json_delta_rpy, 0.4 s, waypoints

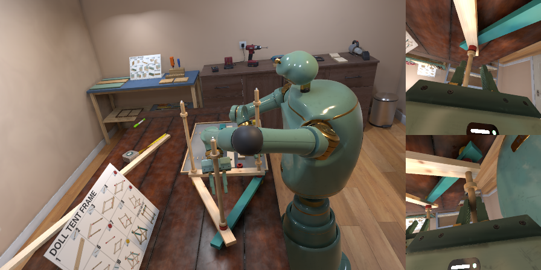R 266 78 155, -36 62 -70, -87 -50 0, 15. L 421 314 159, -12 71 -70, -98 -18 -1, 34. Base. Camera 320 1083 825, 15 -87 -48, -99 -11 -12

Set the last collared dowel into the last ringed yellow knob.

{"right": {"position": {"x": 0.5, "y": -0.5, "z": -10.8}, "rotation": {"roll": 0.0, "pitch": -0.1, "yaw": 0.0}, "grip": 0.00}, "left": {"position": {"x": 0.1, "y": -0.2, "z": 0.0}, "rotation": {"roll": 0.1, "pitch": 0.0, "yaw": 0.0}}, "base": {"forward": 0.0, "left": 0.1, "turn_left": 0.0}}
